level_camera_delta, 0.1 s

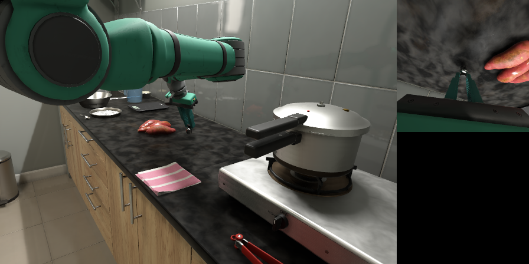R -25 358 1145, 26 88 39, -83 0 56, 20. Camera 1256, 1 32 95, 100 -4 0

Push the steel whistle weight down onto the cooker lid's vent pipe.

R501469497500500500480
